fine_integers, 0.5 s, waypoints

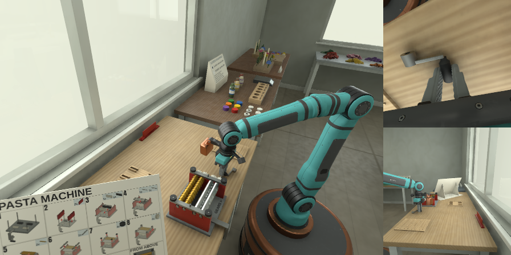R 458 266 17, 1 -4 -100, 19 98 -4, 17. Base. Camera 302 1057 740, 33 -78 -53, -91 -42 6
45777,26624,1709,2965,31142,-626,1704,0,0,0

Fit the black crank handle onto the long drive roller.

46529,26286,7409,7990,30230,-521,11,2,-3,-4
